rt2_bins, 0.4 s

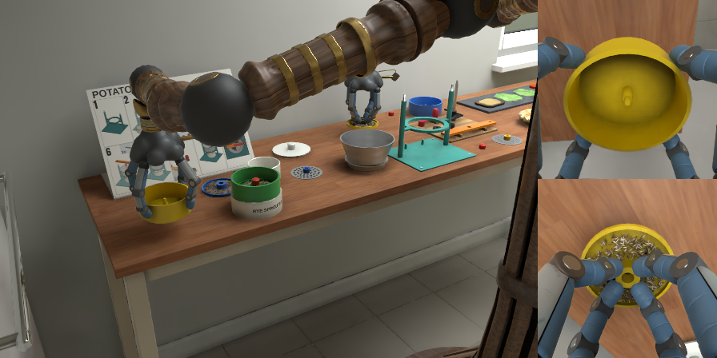R 698 -334 63, 0 0 -100, 0 100 0, 21, tips 0 -20 179, 21 0 178, -1 20 179, -19 -1 178. L 637 531 92, 0 0 -100, -92 -39 0, 122, tips 0 71 179, 70 0 179, 0 -71 179, -71 0 179. Base. Camera -348 1081 642, 67 -61 -42, -69 -73 -4

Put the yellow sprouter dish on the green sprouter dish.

0 127 198 153 128 128 128 247 128 128 128 128 128 128 128 128 128 128 128 128 111 74 169 128 128 128 116 128 128 128 128 128 128 128 128 128 128 129 128 128 128 128
